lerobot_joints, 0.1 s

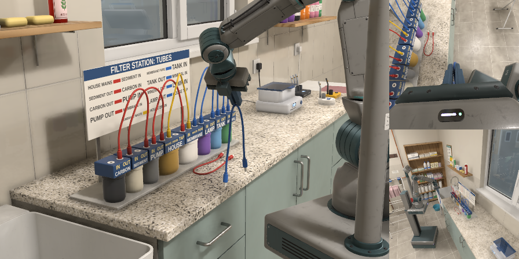R joints -71 3 -35 120 -43 69 -65, 431 101 1213, 34 -56 -75, -85 -52 0, 5. Torso joints 608. Base. Camera -716 974 1523, 81 -52 -26, -54 -84 -2
{"j1.pos": -71.2, "j2.pos": 3.3, "j3.pos": -34.9, "j4.pos": 119.6, "j5.pos": -42.7, "j6.pos": 68.7, "j7.pos": -65.1, "grip.pos": 4, "t1.pos": 608.0, "forward.pos": 0.0, "left.pos": 0.0, "turn_left.pos": 0.0}

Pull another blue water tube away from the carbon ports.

{"j1.pos": -71.3, "j2.pos": 3.2, "j3.pos": -34.9, "j4.pos": 119.7, "j5.pos": -42.8, "j6.pos": 68.8, "j7.pos": -65.0, "grip.pos": 0, "t1.pos": 608.0, "forward.pos": 7.3, "left.pos": 0.0, "turn_left.pos": -0.4}
